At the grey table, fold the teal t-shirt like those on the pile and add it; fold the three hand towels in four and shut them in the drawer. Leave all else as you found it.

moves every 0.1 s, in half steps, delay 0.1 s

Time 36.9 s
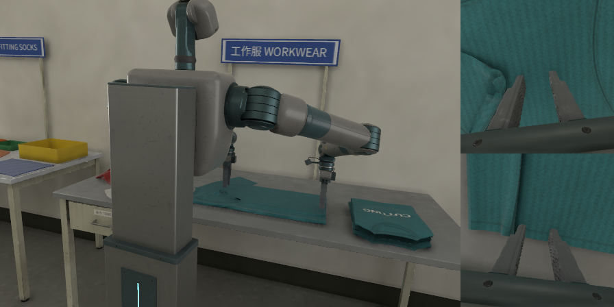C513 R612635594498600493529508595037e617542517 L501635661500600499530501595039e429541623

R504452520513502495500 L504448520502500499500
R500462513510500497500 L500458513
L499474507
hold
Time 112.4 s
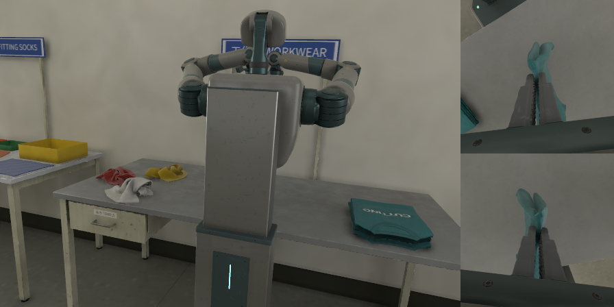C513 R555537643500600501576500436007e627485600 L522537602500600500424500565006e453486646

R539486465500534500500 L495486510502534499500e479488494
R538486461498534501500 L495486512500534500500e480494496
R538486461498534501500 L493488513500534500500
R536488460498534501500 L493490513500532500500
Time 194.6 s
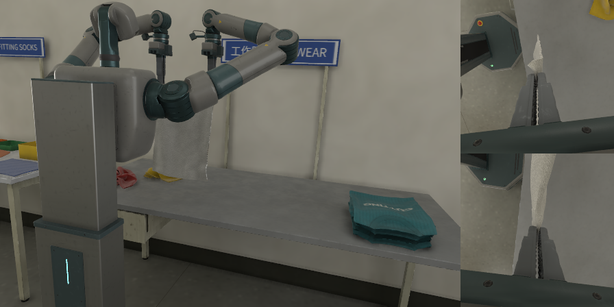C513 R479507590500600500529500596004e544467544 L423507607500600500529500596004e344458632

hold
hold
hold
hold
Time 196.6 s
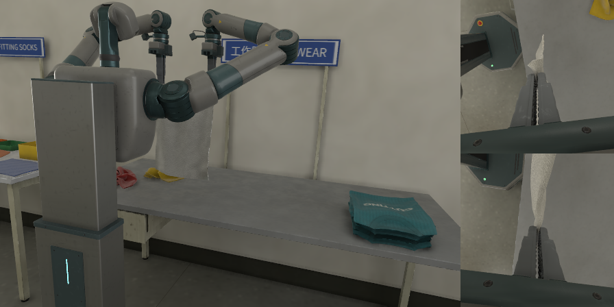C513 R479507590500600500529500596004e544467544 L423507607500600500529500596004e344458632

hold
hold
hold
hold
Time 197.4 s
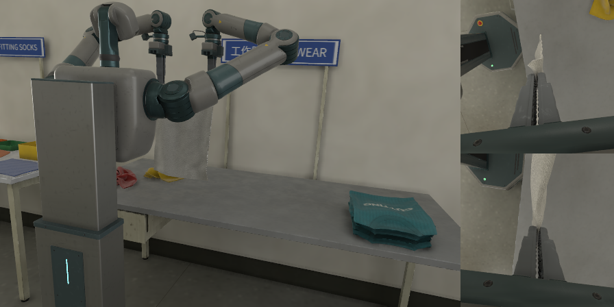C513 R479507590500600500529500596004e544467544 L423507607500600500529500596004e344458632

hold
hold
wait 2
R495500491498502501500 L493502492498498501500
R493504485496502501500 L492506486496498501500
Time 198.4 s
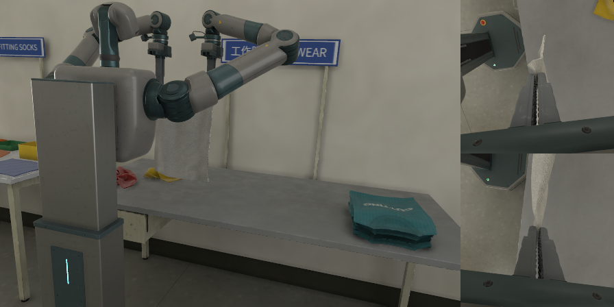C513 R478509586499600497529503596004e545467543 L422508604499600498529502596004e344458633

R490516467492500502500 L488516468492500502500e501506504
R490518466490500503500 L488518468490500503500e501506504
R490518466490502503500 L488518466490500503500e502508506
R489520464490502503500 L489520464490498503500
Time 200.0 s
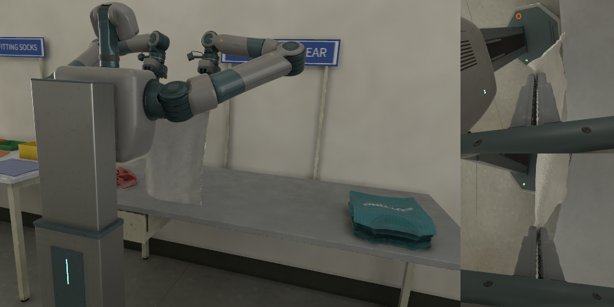C513 R474529565492596474528527592004e551479540 L417529583492597475528526592004e348471639

R498564480492500502500 L496564478492500502500
R496562480492500502500e513534502 L496562480492500502500
R497558484492500502500 L497558484492498500500
R496552487492500502500 L496552487492498500500
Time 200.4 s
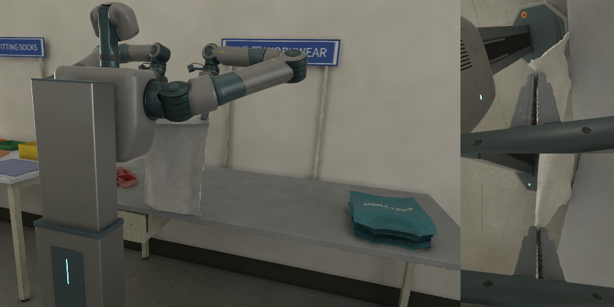C513 R475541562491595470527531591004e553485541 L417541580491595471527531591004e351478642

R498540494 L498542494
R499530504 L499532504496500501500
R504522522 L505522524
R510518539502500499500 L510518539502500499500
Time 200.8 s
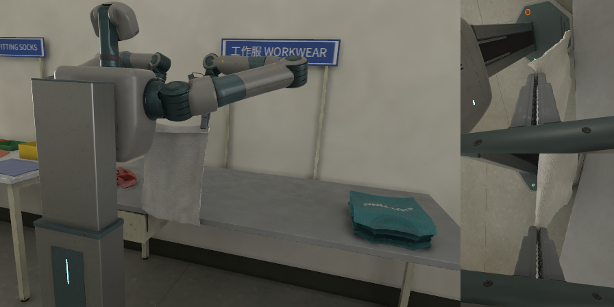C513 R475548562490594468527534590004e554489542 L418548579491594468527533590004e351484644

R515516556 L515514556e491516505
R519514570e495510525 L519514570504500499500
R521512575504500499500 L521514575
R521512577 L521514577504500499500
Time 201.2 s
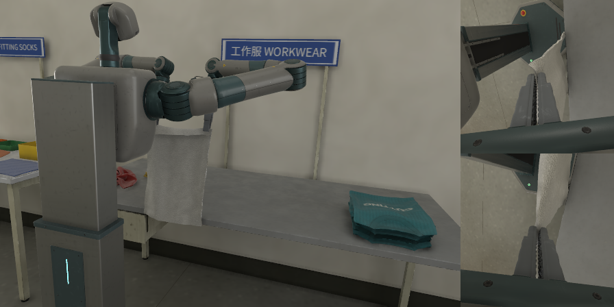C513 R478551572490594468527533590004e553491546 L421551589491595469527533591004e349487645

R520516573 L518516574
R518518568504500499500 L516518568504500499500
R517520564506500498500 L517522564506500498500
R516522560508500498500e494508521 L516524560506500498500
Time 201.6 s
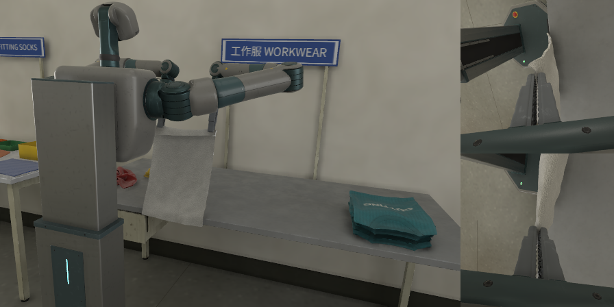C513 R482554585491595470527532591004e552493551 L424554602491595470527531591004e349491646

R516524560508500498500 L515526558506500498500
R515528558508500498500 L515526558506500498500
R515530558 L515530558508500498500e505514503
R515530558506500498500 L515532558508500498500
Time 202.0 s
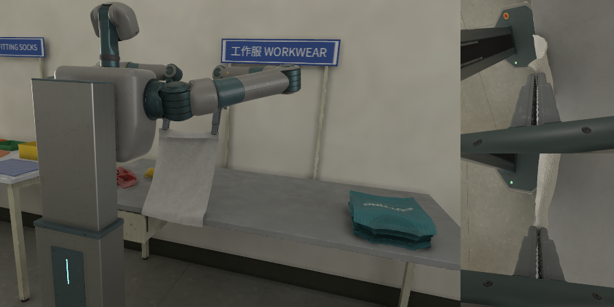C513 R485559595491596473528528592004e551495554 L428558613492596473527528592004e350494647

R515530556506500498500 L515532556508500498500
R514530554507500496500 L514532554506500498500
R514532552507500496500 L514532554506500498500
R514534552 L514532552506500498500
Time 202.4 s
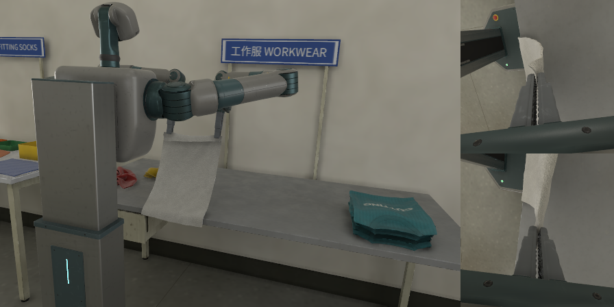C513 R488564605493597476528525593004e549498559 L431564622493597476528525593004e351497648

R513534550506500498500 L511534551508500498500
R513534550508500498500e489514524 L511534549508500498500
R512532548508500498500e490512522 L512534548508500498500
R511532545508500498500e491512519 L511534545508500498500
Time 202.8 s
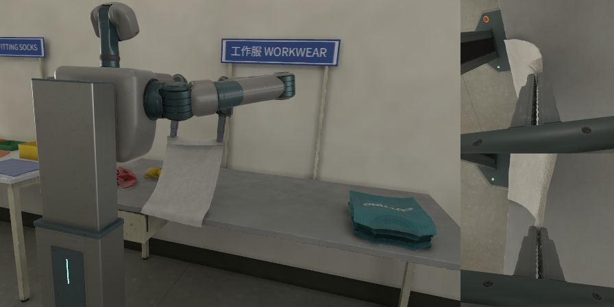C513 R491570614494598479528522593004e548501562 L433570632493598479528522594004e353501648

R511534545508500498500 L511534545
R511534543 L511534543508500498500
R511534543506500498500 L511534543
R510534541506500498500 L510536541507500496500
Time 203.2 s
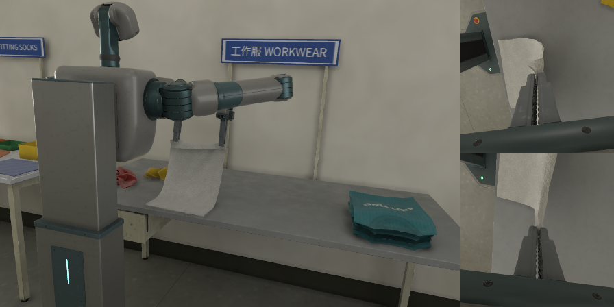C513 R493577622494598482528519594004e546504566 L436577639494598482528519594004e355505648

R510536539508500498500 L510536539e513518500
R509534537508500498500 L509534537508500498500
R508534535 L509532537
R508532535506500498500 L508532535506500498500
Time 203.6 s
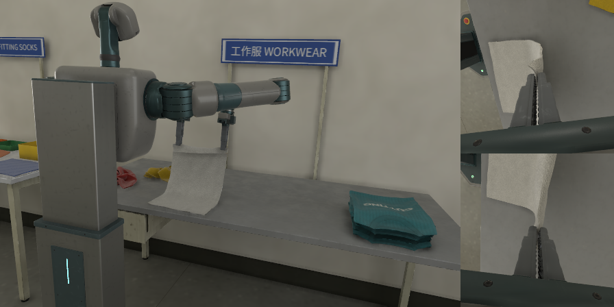C513 R495583629495599485529516594004e545507569 L438583646495599485528516595004e357508648

R508532533506500498500 L508534533506500498500
R507532531508500498500 L507532531507500496500
R507532529 L507532529
R506530527506500498500 L506530527506500498500
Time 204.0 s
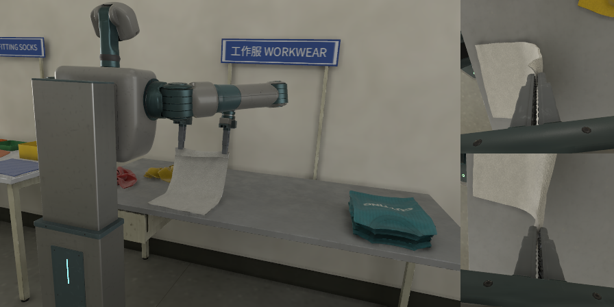C513 R496588634495599487529514595004e543509571 L439588652496599487529514595004e358510648

R506528525505500496500 L506530525506500498500
R506528525 L506528525
R505526524506500498500 L505526524506500498500
R504524522 L504526522
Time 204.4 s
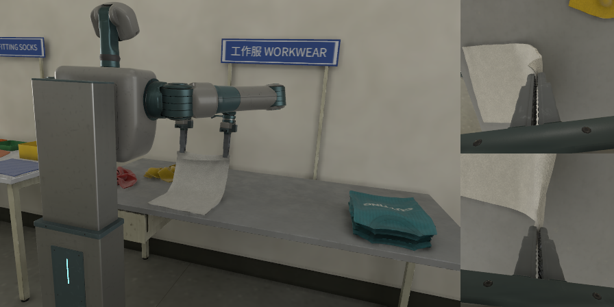C513 R498594640497599489529511595004e541513574 L441594657497599490529511595004e360515648

R504522520504500499500 L504524520
R503520518504500499500 L503522518504500499500
R503520516 L503518516
R502518514506500498500 L502518514506500498500
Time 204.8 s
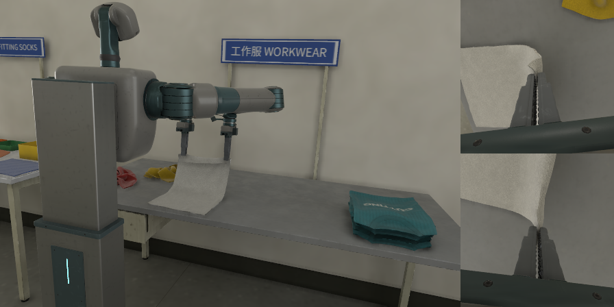C513 R499599643497600491529510595004e540515575 L442599661497600491529509595004e362517648

R502516512 L502516512
R501512510 L501514510
R500508506e493502511 L500508506
hold
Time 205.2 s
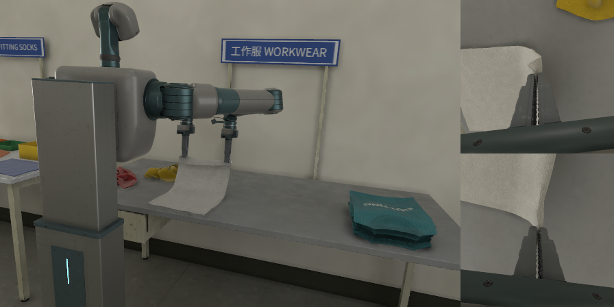C513 R500602645497600493529508595004e540517576 L443601663497600493529508595004e362519648

R498498501
L498498499501500498500
hold
hold
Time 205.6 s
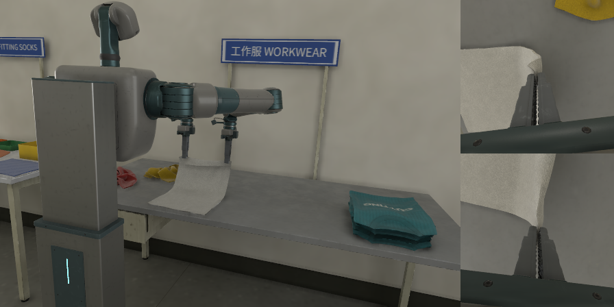C513 R500602646497600493529508595004e540516576 L443602663498600493529507595004e362519648

L498498499502500499500
hold
hold
R493496490 L494496493
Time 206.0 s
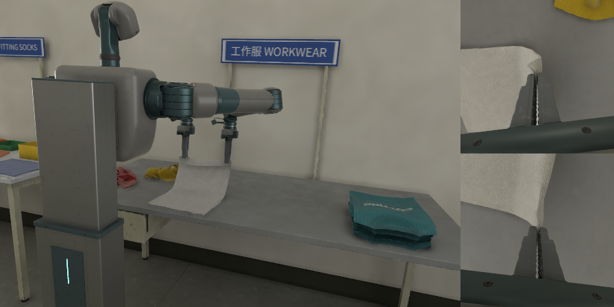C513 R500602646497600493529508595004e540516576 L443602663498600494529507596004e362519648

R488494481 L490494486500500500500
R483494472500502500500 L484494482500502500500
R481494464 L482492476498502501500
R477494457498504501500 L479492471498504501500e487492504
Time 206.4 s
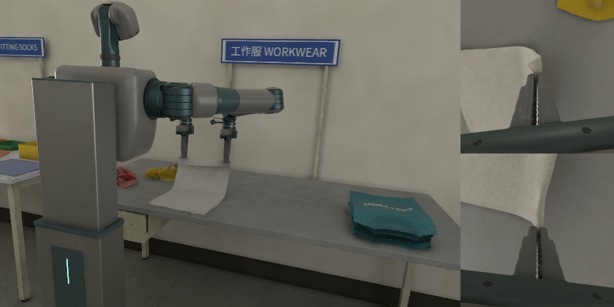C513 R498602642497600493529508595004e541516574 L441602661498600493530507595004e360519648

R473494452498504501500 L478494467498504501500
R472494448498504501500e507496489 L474496462498504501500
R471494444498504501500 L473496458498504501500
R470494440496506501500 L472496454496504501500
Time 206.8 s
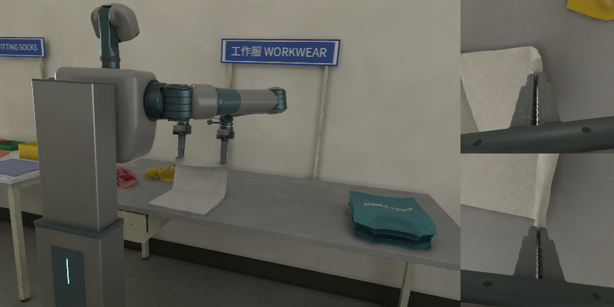C513 R494601634497600492531509595004e544515571 L437601655497600492532508595004e356517649

R470496436496506501500 L472496450496506501500
R472502433494504502500 L473500443494504502500
R471508431490502503500 L473506439492502502500e486504502
R472518429489502503500 L474518433489502503500
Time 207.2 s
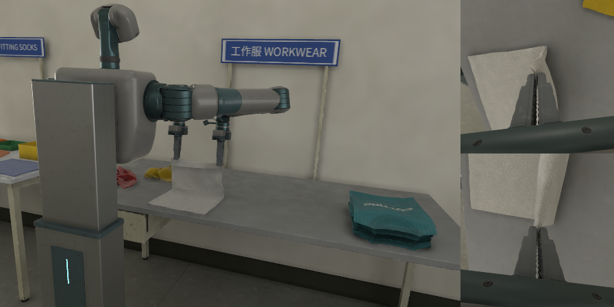C513 R489601623496599489534512593004e546515567 L433601646496599489533511594004e352517649

R472526427487502504500 L472528429489502503500
R472536427489500503500 L472538427487500504500
R472542429487500504500 L472542427487500506500
R474546433487500506500 L473546431487500506500
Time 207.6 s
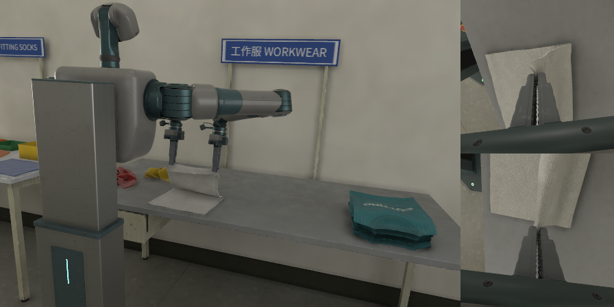C513 R485607611494598482533519592004e547519565 L429607634494598482533519592004e350522650

R475546439487500506500 L474546435487500504500
R479546444489500503500 L476546442489500503500
R478546448490500503500 L478546446490500503500e499536496
R479546452490500503500 L479546452490502503500e501534496
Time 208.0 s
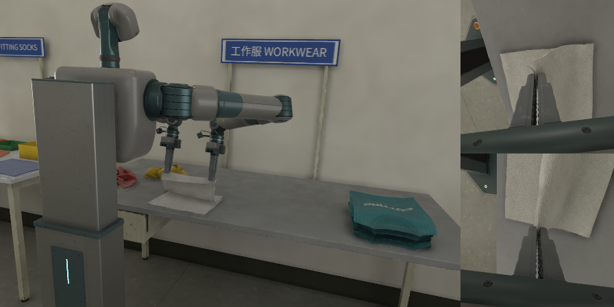C513 R481616601491597476533526591004e548524564 L425615624491597476532525591004e349528649

R480546456490502503500 L482546455490502503500e503536495
R484546461492500502500 L484548461490500503500e505538494
R485544465492500502500 L485546465492500502500
R487540471495500504500 L487542471492500502500
